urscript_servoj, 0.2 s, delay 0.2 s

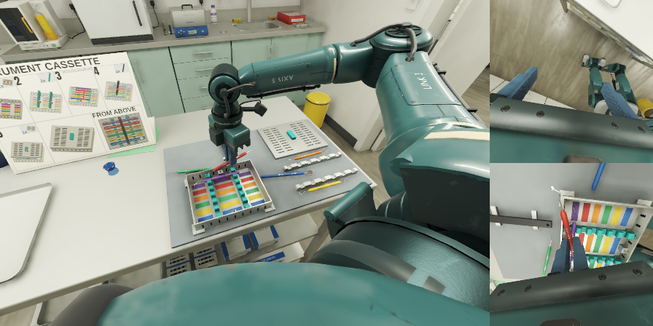R joints 103 54 -108 111 -86 80 -37, 428 -236 89, 0 0 -100, -100 -5 0, 8. L joints 22 125 0 112 130 -98 19, 288 404 329, 0 0 -100, 0 -100 0, 110. Torso joints 436. Base. Head -35 46. Camera 95 -47 465, 57 -40 -72, -58 -81 0
servoj([1.7902, 0.9424, -1.8875, 1.9407, -1.5021, 1.3987, -0.6442]) # right
rq_move(237) # right
servoj([0.3771, 2.1779, 0.0020, 1.9632, 2.2618, -1.7096, 0.3241]) # left
rq_move(0) # left
set_torso([0.436])
set_base([0.000, 0.000, 0.0000])
set_head([-0.6189, 0.8010])

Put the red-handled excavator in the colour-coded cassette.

servoj([1.7934, 0.8618, -1.9328, 1.9995, -1.5183, 1.3411, -0.1864]) # right
rq_move(255) # right
servoj([0.3743, 2.1822, 0.0086, 1.9579, 2.2670, -1.7136, 0.3226]) # left
set_torso([0.433])
set_head([-0.6179, 0.8009])
